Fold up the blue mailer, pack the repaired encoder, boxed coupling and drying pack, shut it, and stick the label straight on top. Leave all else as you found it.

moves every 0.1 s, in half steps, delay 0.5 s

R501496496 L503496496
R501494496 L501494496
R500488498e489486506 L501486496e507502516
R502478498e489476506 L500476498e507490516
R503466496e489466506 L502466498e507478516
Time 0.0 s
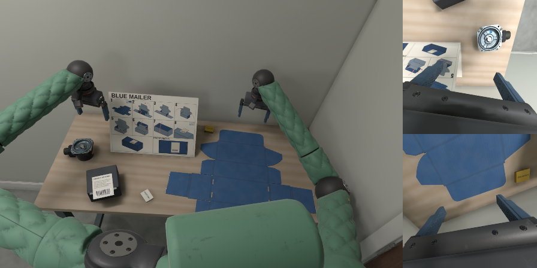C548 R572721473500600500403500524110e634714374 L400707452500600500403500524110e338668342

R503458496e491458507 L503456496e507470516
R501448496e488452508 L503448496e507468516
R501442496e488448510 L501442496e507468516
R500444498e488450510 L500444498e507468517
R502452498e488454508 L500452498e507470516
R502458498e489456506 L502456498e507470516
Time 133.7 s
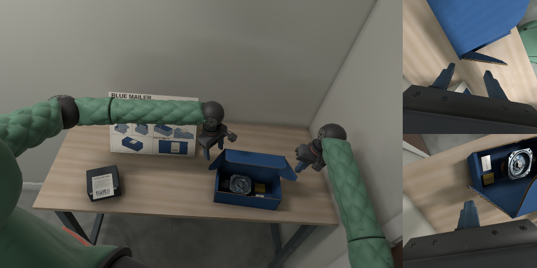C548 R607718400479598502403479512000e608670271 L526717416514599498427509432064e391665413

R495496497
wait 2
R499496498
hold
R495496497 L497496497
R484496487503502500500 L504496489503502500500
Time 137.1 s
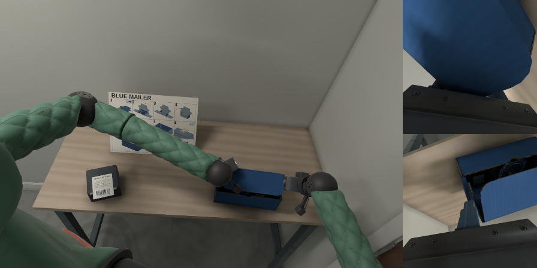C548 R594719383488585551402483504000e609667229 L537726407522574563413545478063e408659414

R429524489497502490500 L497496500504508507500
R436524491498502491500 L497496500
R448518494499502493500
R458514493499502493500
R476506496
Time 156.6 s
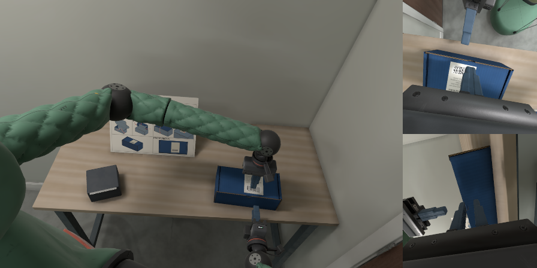C548 R566738368513517598498599483017e601670209 L562721382498599485401500513000e436646409

R538468474 L421466514508500501500e440478521
R527474480 L438474510506500501500e456486513
R521480485 L454480510504500499500e471488509
R511488491 L475490505
L488494502
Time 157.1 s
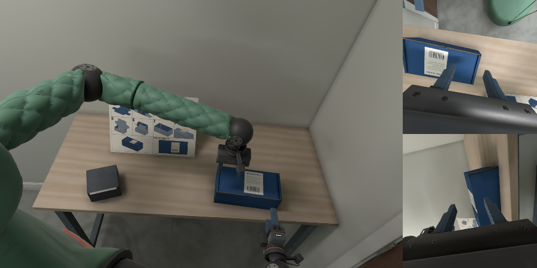C548 R578728358512517598498598483059e610651204 L535708388500600495401501513060e413638421

hold
hold
R496496498
hold
hold
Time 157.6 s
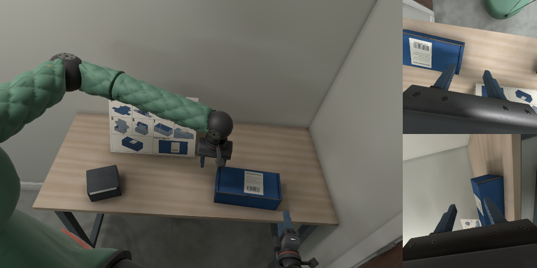C548 R585723353512517598498598483059e614639204 L522703390501600500401501513060e400633425

hold
hold
hold
hold
hold
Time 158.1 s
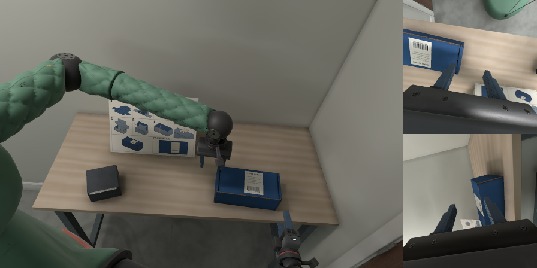C548 R585723353512517598498599483059e614639204 L521703390500600500401501512060e400633425

hold
hold
hold
hold
hold
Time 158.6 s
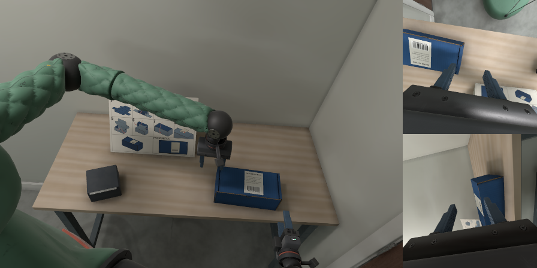C548 R585723353512517598498598483059e614639204 L521703390501600500401501512060e400633425

done
